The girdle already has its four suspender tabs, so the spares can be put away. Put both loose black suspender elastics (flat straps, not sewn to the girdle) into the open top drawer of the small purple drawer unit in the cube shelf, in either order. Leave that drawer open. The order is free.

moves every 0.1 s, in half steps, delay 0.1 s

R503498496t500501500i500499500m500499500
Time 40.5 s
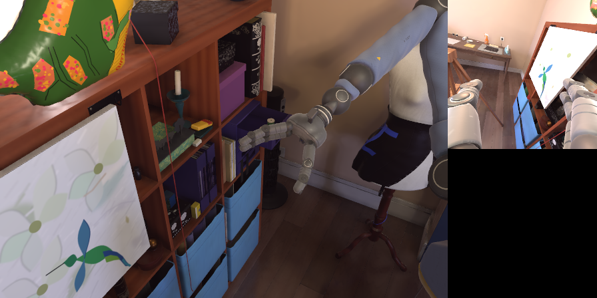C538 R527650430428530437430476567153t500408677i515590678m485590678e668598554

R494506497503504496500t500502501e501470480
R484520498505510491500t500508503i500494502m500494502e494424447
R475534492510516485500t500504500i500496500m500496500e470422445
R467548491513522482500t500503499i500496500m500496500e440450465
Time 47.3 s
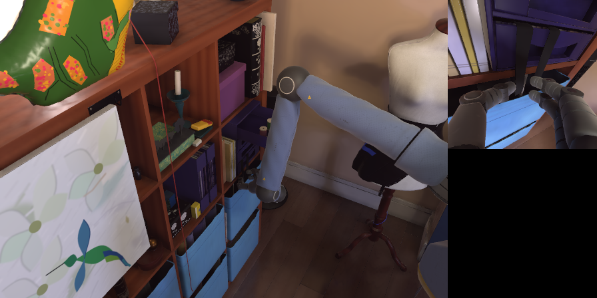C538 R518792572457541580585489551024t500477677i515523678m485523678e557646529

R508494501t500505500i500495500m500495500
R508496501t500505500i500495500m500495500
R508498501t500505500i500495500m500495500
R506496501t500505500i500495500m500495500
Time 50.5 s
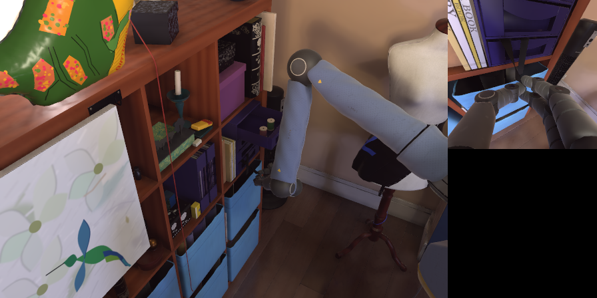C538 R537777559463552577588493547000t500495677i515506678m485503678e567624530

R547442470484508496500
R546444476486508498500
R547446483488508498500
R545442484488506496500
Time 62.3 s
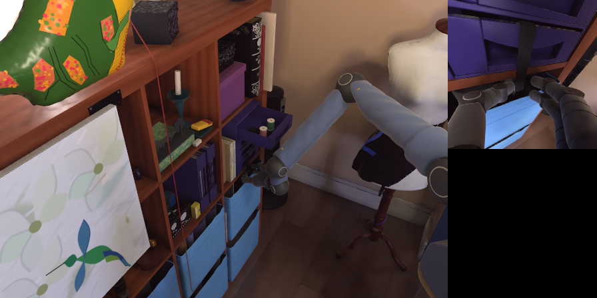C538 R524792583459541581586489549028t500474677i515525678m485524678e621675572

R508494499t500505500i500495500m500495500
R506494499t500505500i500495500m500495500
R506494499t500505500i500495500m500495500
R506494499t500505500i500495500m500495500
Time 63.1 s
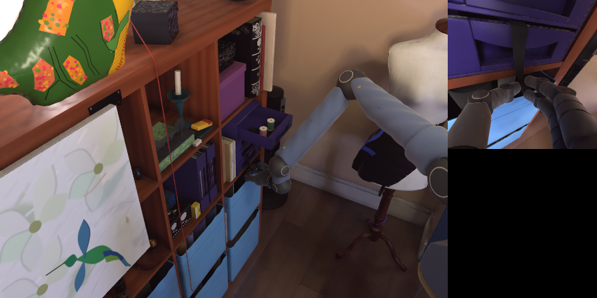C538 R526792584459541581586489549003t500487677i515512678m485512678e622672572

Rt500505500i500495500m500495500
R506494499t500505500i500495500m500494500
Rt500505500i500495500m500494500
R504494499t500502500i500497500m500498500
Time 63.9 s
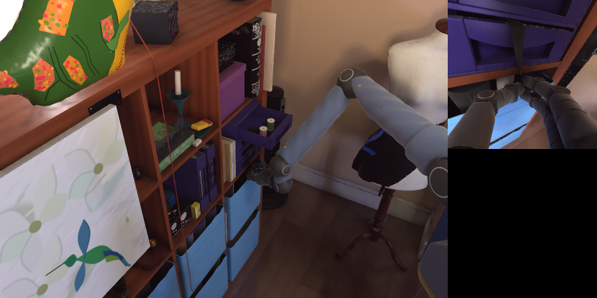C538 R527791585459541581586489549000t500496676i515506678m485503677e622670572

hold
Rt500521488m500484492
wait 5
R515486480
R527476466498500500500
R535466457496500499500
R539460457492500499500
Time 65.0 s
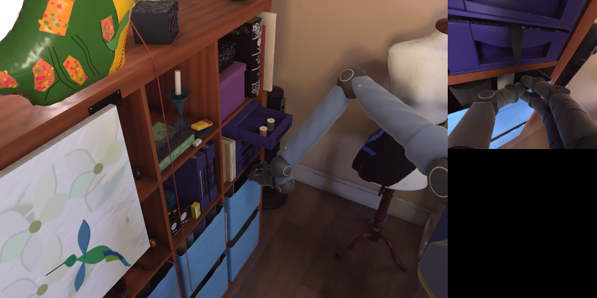C538 R531789581459542581586489550000t500496676i515506678m485503677e622670572

R543454458488502498500
R547448458486502496500
R551444457482504495500
R555438457480504495500
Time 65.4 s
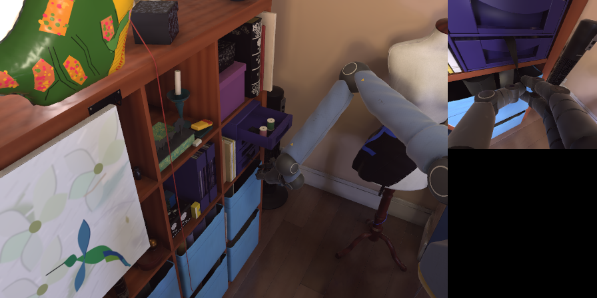C538 R538781573459549577586492551000t500496676i515506678m485503677e623662572

R556430460480504495500e538388489
R558426460480504495500e543376482
R560418464480504495500e556370476
R561412469482502495500e569366468
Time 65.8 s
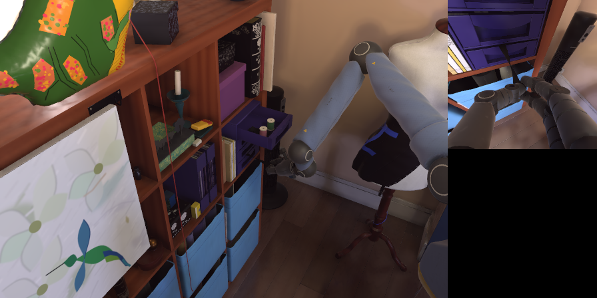C538 R550768566462560571587496550000t500496676i515506678m485503677e630640570

R561408472484502496500
R558404476484502496500
R552398479486502496500
R543394484488502496500
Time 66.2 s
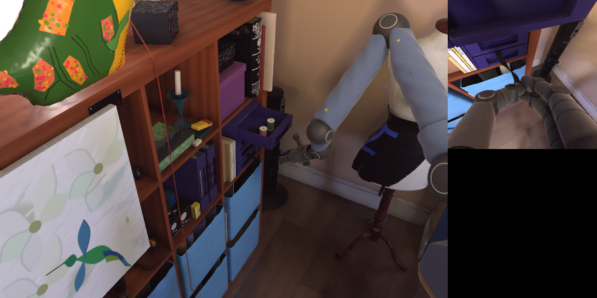C538 R562750560465568564587499549000t500496676i515506678m485503677e645613562

R530392490492502497500
R519388495
R508384499
R502384502
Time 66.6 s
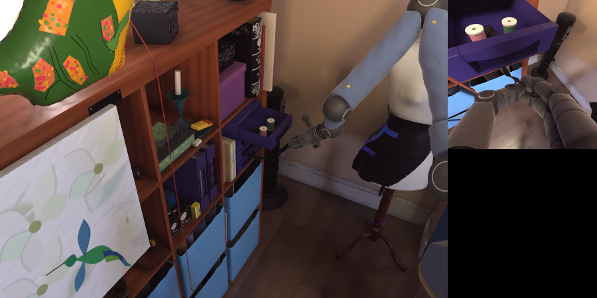C538 R568729558467572561588500548000t500496676i515506678m485503677e664593551

R497386504500500500500
R497386504e572470462
R497386504502500502500e575504487
R497388504e569520500
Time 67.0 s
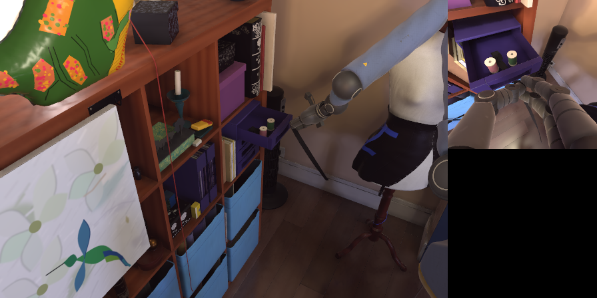C538 R568705559467572561588500548000t500496676i515506678m485503677e680582541

R495388505504498503500e559536513
R495388505e548522505
R489388504504496503500e540504490
R485386504506494503500e536488477
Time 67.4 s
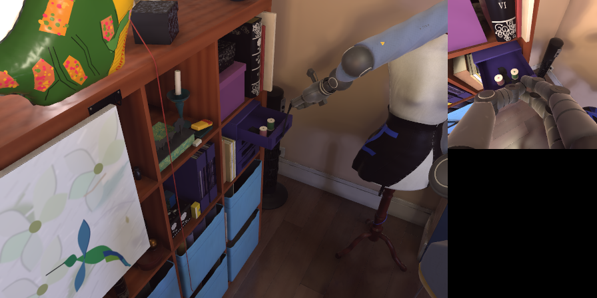C538 R567679561465570562587501549000t500496676i515506678m485503677e695585539

R483388504507492505500
R481390507507490505500
R478392509507490507500
R476392511507490507500e518522513
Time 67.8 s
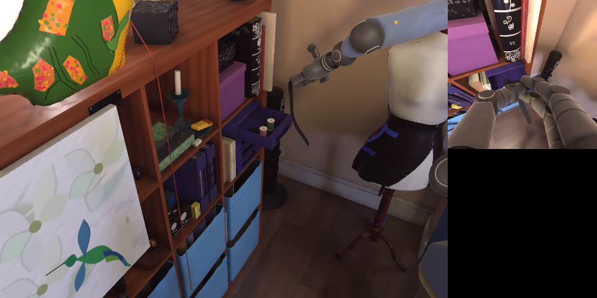C538 R563659562460567562584501554000t500496676i515506678m485503677e701583535

R470396514507488507500e505544535
R459408520507488507500e495538536
R445428528509488509500e485526530
R435450533509488509500e477522531
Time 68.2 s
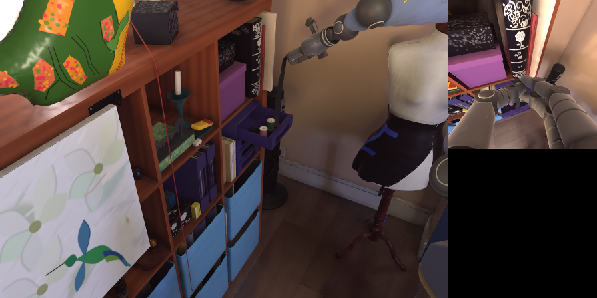C538 R557638565452562561580503560000t500496675i515506678m485503677e703588538

R434474535507488509500
R438488535507490509500
R447494531505492507500
R460496523505492507500
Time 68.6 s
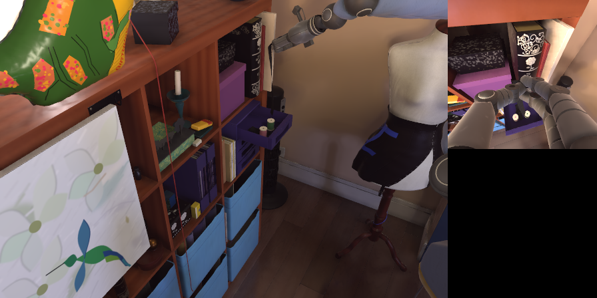C538 R543631573443557559574504567000t500496675i515505678m485503677e697591543

R476496511
hold
R501498496
hold
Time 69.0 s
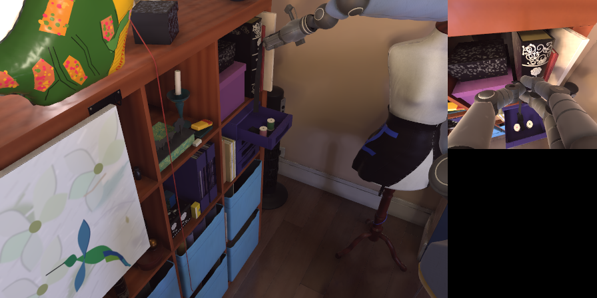C538 R537630576440554558572505569000t500496675i515505678m485503677e694594546

hold
hold
R500498498
R500500498
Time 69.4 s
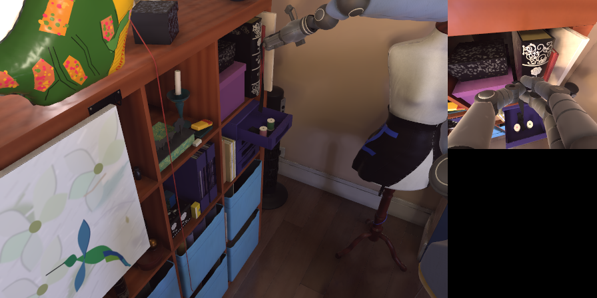C538 R537630576440554558572505570000t500496675i515505678m485503677e694594546

hold
hold
hold
hold
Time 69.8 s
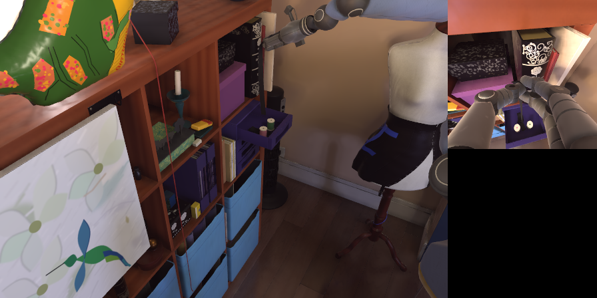C538 R537631576440554558572505569000t500496675i515505678m485503677e694595547

hold
R500522498498500500500
R498550498494502499500
R496572499492502497500
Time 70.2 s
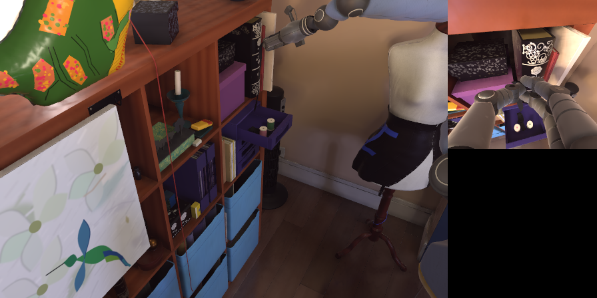C538 R537632576440554558572505569000t500496675i515505678m485503677e694595547

R496580501492502497500
R496584499492502499500
R498584500492502499500
R498582500492504499500
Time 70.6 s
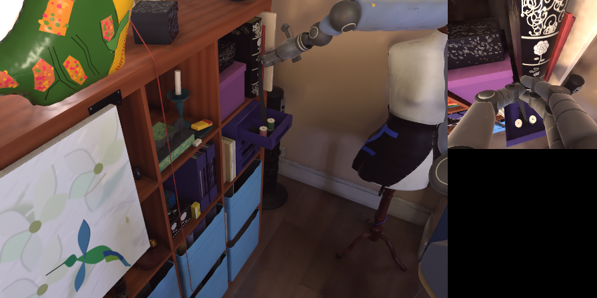C538 R536650577441559556573508568000t500496675i515505678m485503677e692601552

R496584497492504497500
R496586499492502497500
R496588499492502497500
R498588500490502499500
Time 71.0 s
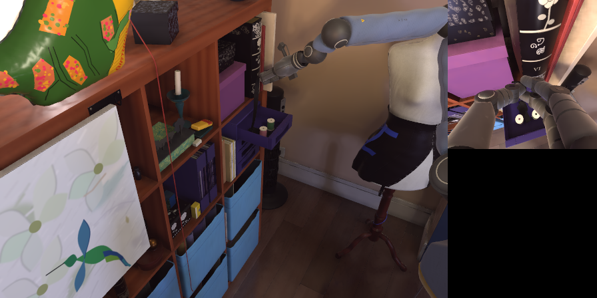C538 R535671577444563553575511566000t500496675i515506678m485503677e688609557

R498588500490502499500
R500584500490504499500
R500584500490504497500e481536521
R498582498490504497500e481536521
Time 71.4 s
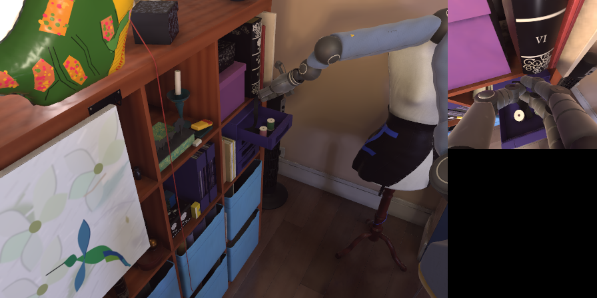C538 R534690578446567550576515563000t500496675i515506678m485503677e684615561

R498576500492504497500e481532519
R500564498494502497500
R502550498494502499500t500520489i500482491m500485492
R502526498t500511493i500491494m500493495
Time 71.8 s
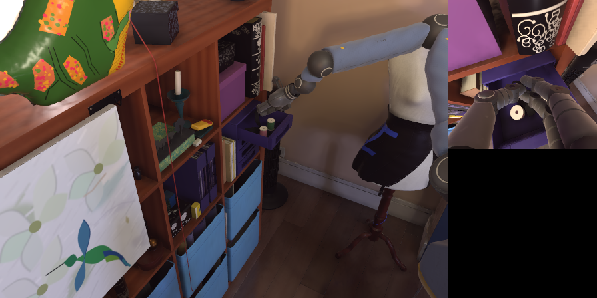C538 R534704578448571548578516561000t500496675i515506678m485503677e681619564

Rt500493499i500506498m500509499
Rt500482501i500517500m500512500
Rt500478502i500519501m500520502
R500498498t500482502i500515501m500518502
